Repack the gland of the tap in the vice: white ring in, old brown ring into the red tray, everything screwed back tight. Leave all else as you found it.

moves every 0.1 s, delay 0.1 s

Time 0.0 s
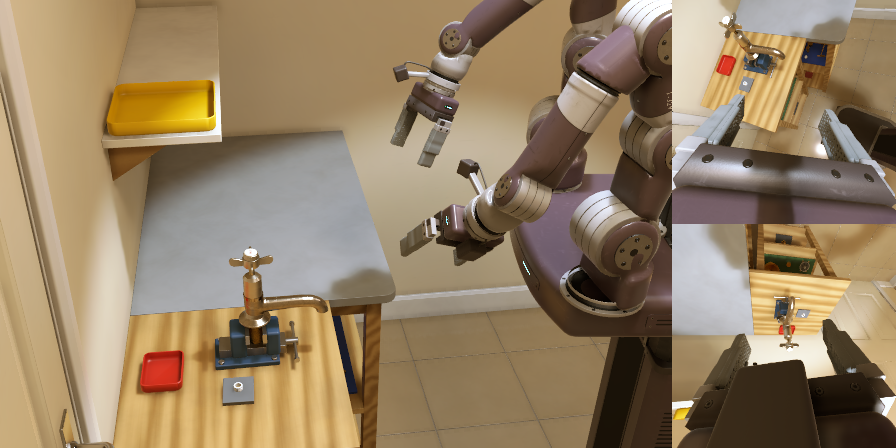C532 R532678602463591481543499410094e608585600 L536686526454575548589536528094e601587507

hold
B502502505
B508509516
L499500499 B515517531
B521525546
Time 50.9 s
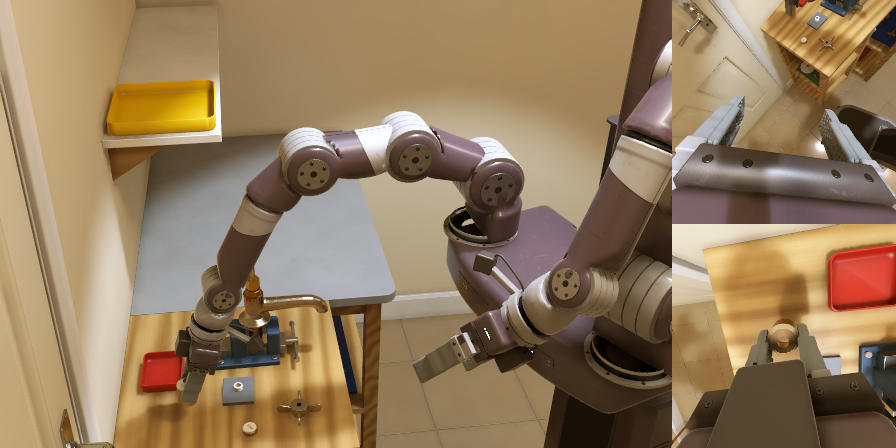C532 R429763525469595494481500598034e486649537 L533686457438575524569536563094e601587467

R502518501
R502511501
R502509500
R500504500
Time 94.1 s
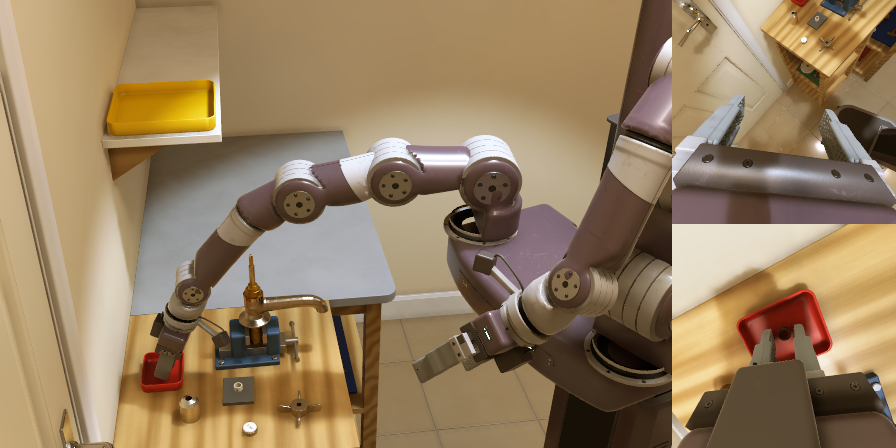C532 R411773553466594504513500599026e482671551 L533687457438575524569536563094e600587467

R504465496499497502500
R512466485498495503500
R523472475497494503510
R532484469498494502500
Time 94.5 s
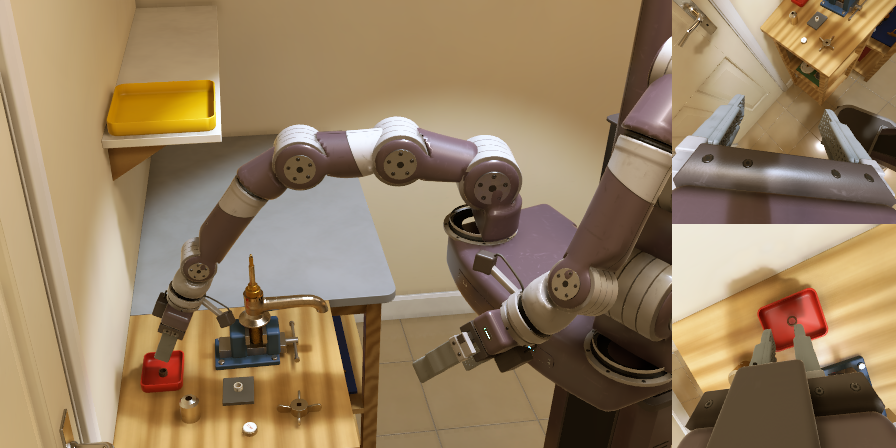C532 R415757549462593501508503600026e482654550 L533686457438575524569536563094e600587467

R539497469499493500500
R546504480500493498500
R550505494502494497500e504483493 Le500501500
R550507504503495497500e502487498 Le500501500
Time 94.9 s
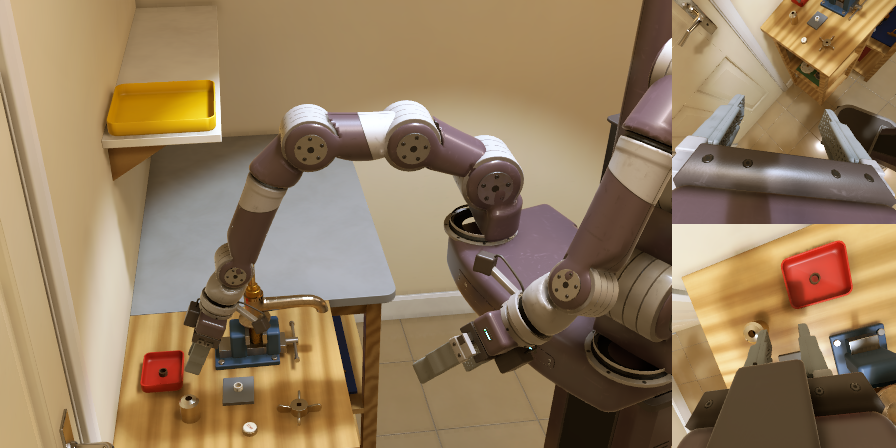C532 R432756539463593496498503600036e486642545 L533687457438575524569536563094e600587467

R546509509503495497500
R530514508502496498500
R515517505501497499500
R506512502
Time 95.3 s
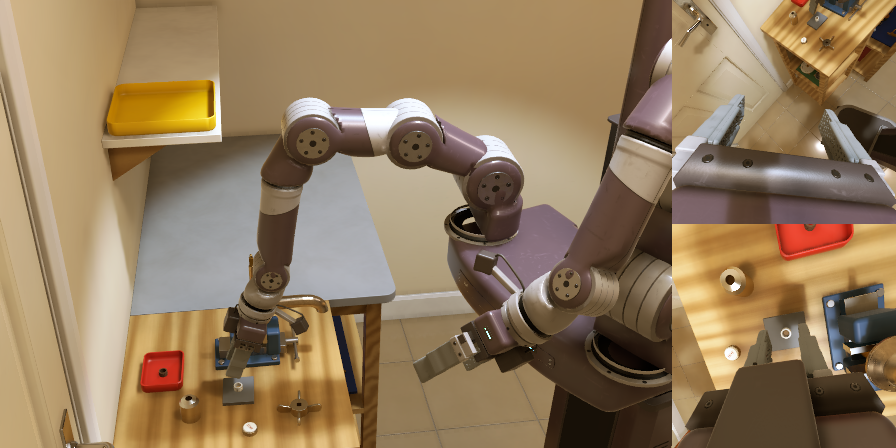C532 R448762541466594497491500600036e487640545 L533686457438575524569536563094e600587467

hold
R501499500
hold
hold
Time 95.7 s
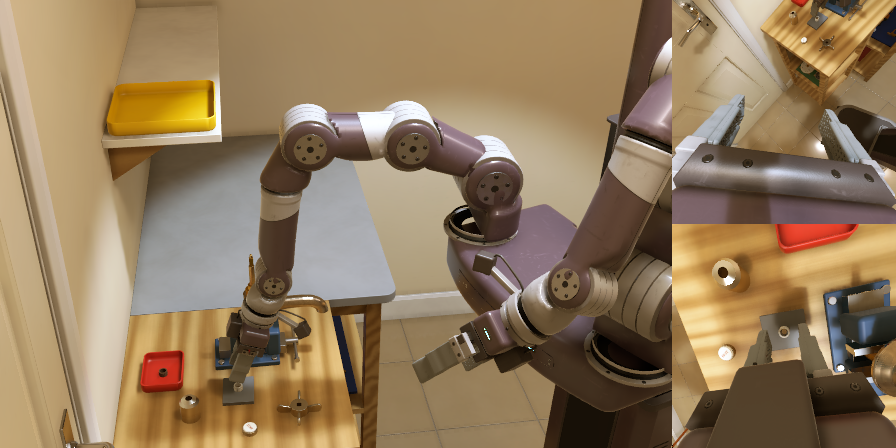C532 R449764542466594497490500600036e486642545 L533686457438575524569536563094e600587467

hold
hold
hold
R501499501
